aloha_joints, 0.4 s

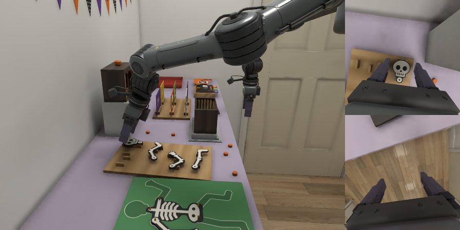R joints 71 4 -108 82 -67 -16 -47, 391 27 23, 0 1 -100, 57 -82 -1, 94. L joints 31 60 -37 66 -54 -30 -74, 522 603 55, 30 21 -93, 58 -81 0, 66. Torso joints 574. Base. Camera -149 1039 441, 66 -65 -37, -70 -71 -1
[0.534, 1.045, -0.645, 1.147, -0.949, -0.518, -1.291, 0.70, 1.235, 0.064, -1.888, 1.432, -1.178, -0.286, -0.817, 1.00, 0.574, 0.000, 0.000, 0.000]

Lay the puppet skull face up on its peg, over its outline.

[0.534, 1.019, -0.662, 1.108, -0.915, -0.524, -1.312, 0.70, 1.235, 0.064, -1.888, 1.432, -1.178, -0.286, -0.817, 1.00, 0.575, 0.000, 0.000, 0.000]
